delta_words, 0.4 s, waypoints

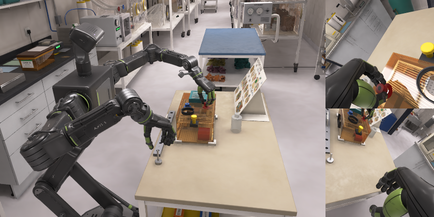R -45 553 870, -1 100 0, 78 1 62, 38, tips 15 20 124, 21 74 125, 4 73 125, -12 74 122, -28 76 109. L 194 656 1400, 3 100 2, -75 1 66, 14, tips 14 -31 124, 24 -59 125, 6 -62 125, -10 -43 56, -22 -42 51. Base. Camera 1665, -2 44 90, 100 5 0

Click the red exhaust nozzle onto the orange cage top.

R left 1 tipaway 0 open 1t500500500i500500500m500500500l500500501 L left 1 up 4 tipaway 0 close 14t502486495i499506498m500510496r500500500l501500500 B500500500
